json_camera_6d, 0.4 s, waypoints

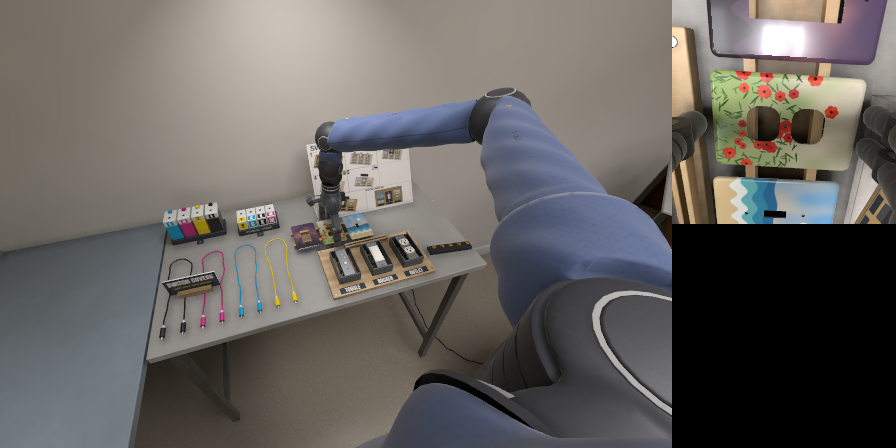R -18 13 1065, 0 73 68, -29 -65 70, 130, tips 0 -76 177, 15 76 178, -15 76 178. Base. Head -32 43. Camera 1638, 0 -73 -69
{"arm": {"position": [-0.018, 0.013, 1.065], "rotation": [-0.958, 0.194, -0.210, -0.286, -0.651, 0.703], "gripper": 0.130, "thumb": [0.000, -0.076, 0.177], "index": [0.015, 0.076, 0.178], "middle": [-0.015, 0.076, 0.178]}, "base": [0.000, 0.000, 0.000], "head": [-0.557, 0.750]}

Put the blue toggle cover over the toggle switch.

{"arm": {"position": [-0.018, 0.014, 1.067], "rotation": [-0.958, 0.194, -0.210, -0.286, -0.652, 0.702], "gripper": 0.118, "thumb": [0.000, -0.070, 0.177], "index": [0.015, 0.070, 0.178], "middle": [-0.015, 0.070, 0.178]}, "base": [0.000, 0.000, 0.000], "head": [-0.557, 0.750]}
